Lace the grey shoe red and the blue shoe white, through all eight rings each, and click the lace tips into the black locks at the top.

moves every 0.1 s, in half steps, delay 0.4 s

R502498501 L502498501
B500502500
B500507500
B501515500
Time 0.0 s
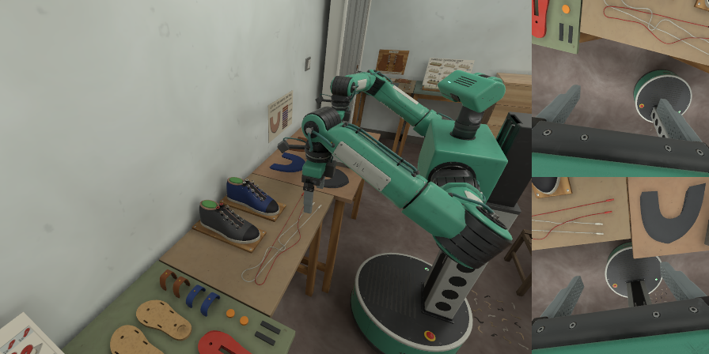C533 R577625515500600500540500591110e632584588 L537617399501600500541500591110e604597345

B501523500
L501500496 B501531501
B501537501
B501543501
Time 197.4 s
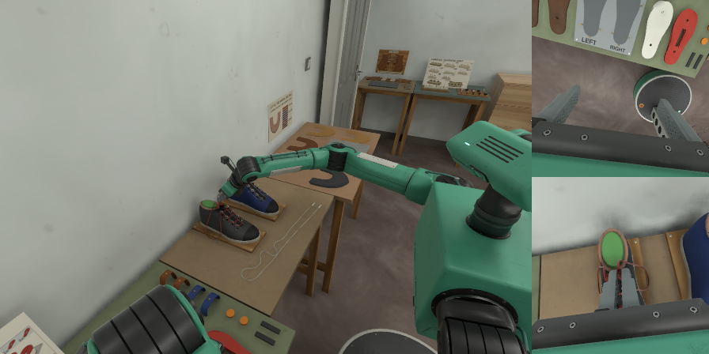C533 R458667466445579528545500589006e574632487 L481617278501600500540500592110e548597225

R502510501
R502510501
R502510501
hold
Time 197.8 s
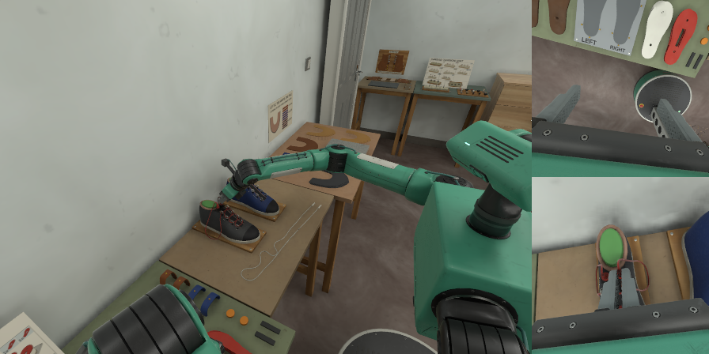C533 R458670466445579527544500590006e574633487 L481617278501600500540500592110e548597225

hold
hold
hold
R502496501
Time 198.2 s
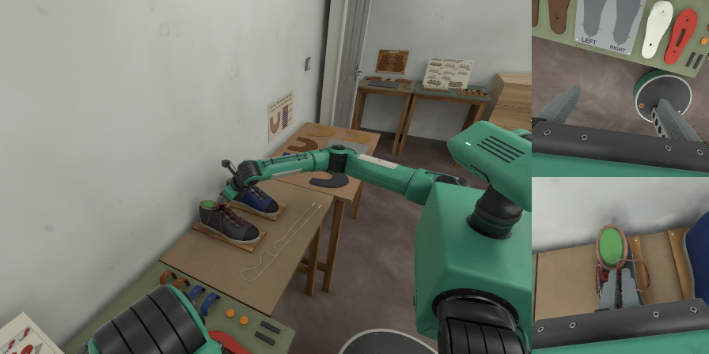C533 R458670466444578527544500590006e574634487 L481617278501600500540500592110e548597225

R502490501
R501484504
R497480505
R497486505
R499504502500500502500
R500510502
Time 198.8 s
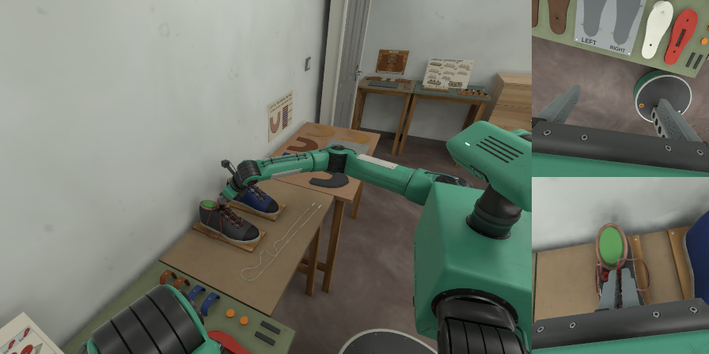C533 R458670466446580527544500590006e574633487 L481617278501600500540500592110e548597225

R502510501
R504512501
R502514501
R502516501
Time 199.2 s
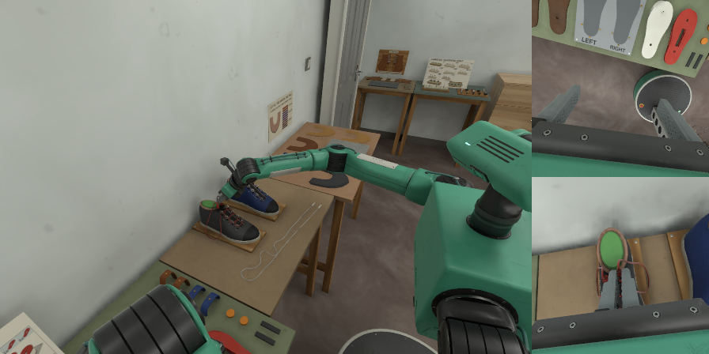C533 R457669467445579527544500590006e573633487 L481617278501600500540500592110e548597225

hold
hold
R502508501
R504500501
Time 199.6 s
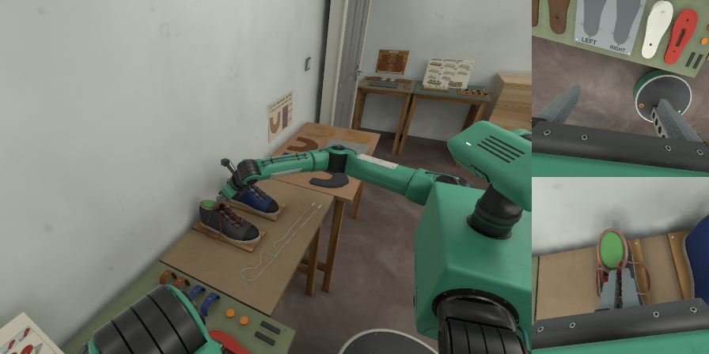C533 R457669467443578528544500590006e573634487 L481617278501600500540500592110e548597225

R506494499
R508492498e495488497
R507494496e498490499
R506502499e500502498
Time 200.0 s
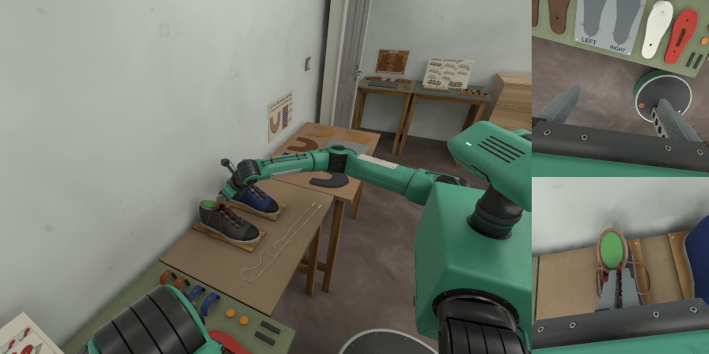C533 R457669467444578527544500590006e573634487 L481617278501600500540500592110e548597225

R504506501
R502508501
R502510501
R502510500
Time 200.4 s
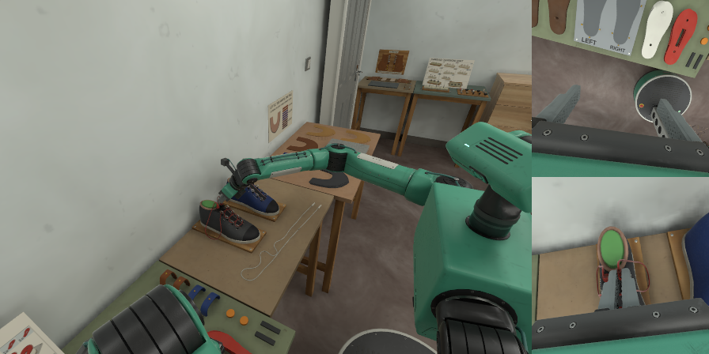C533 R458669466445579527544500590006e574633487 L481617278501600500540500592110e548597225

hold
R502508501
hold
hold
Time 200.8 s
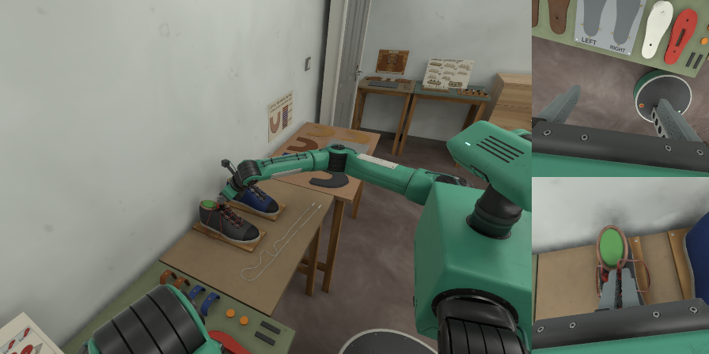C533 R458670466444578528545500590006e574633487 L481617278501600500540500592110e548597225

R502502501
R502494501
R502488501
R504484501
R504488501
hold
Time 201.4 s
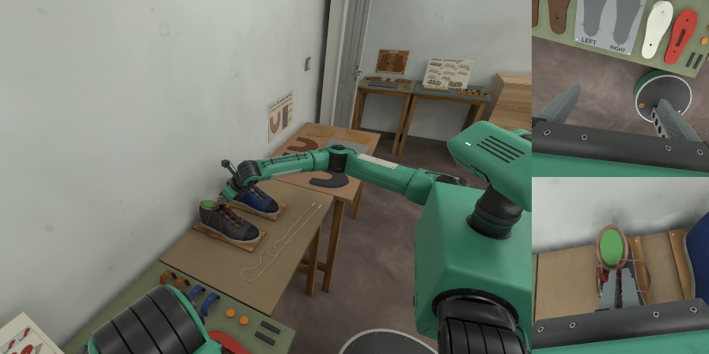C533 R458670466445579527544500590006e574633487 L481617278501600500540500592110e548597225

hold
R502498500
hold
R502502500
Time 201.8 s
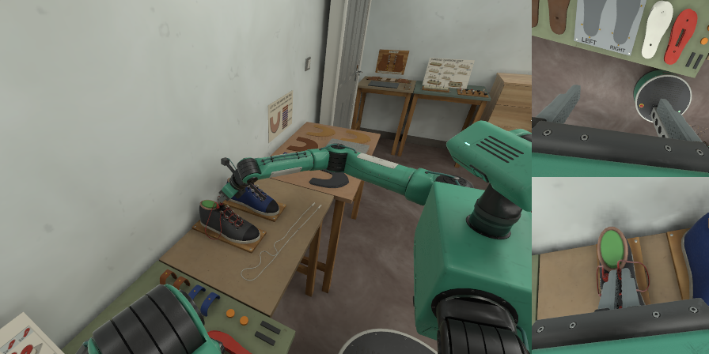C533 R458668466445579527544500590006e574632487 L481617278501600500540500592110e548597225

R502508501
R502512501
R504510501
R504510501
R504514501
R502518501
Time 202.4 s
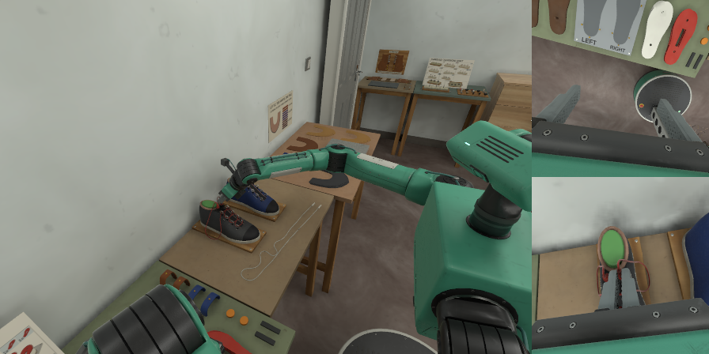C533 R458669466445579527544500590006e574633487 L481617278501600500540500592110e548597225

R502522501
R502524501
R502528501
R502532501
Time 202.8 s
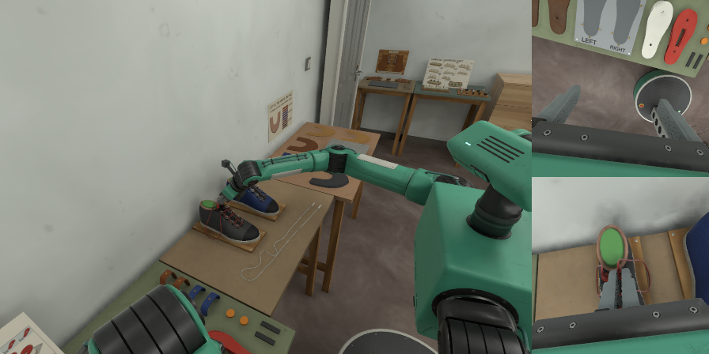C533 R458671466444578528544500590006e574634487 L481617278501600500540500592110e548597225

R502534501
hold
R502526501
hold
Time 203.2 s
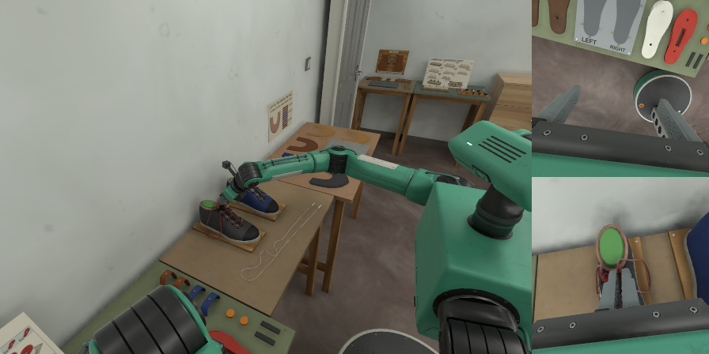C533 R458671466443577528545501590006e574635487 L481617278501600500540500592110e548597225

hold
R502518501
R502512501
R502506501
R502502501
hold
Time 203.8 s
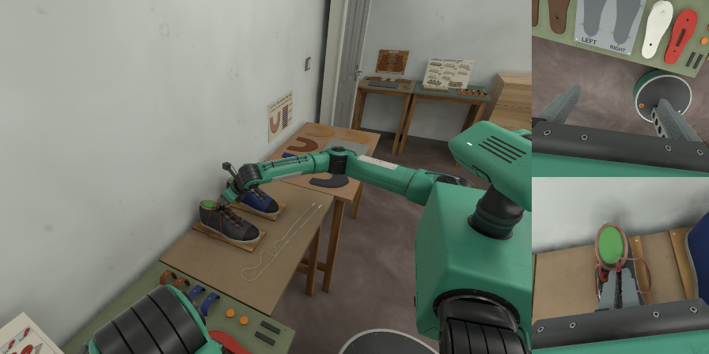C533 R458673466443577528545500590006e574636487 L481617278501600500540500592110e548597225

R504500501
hold
hold
R502500501500500498510
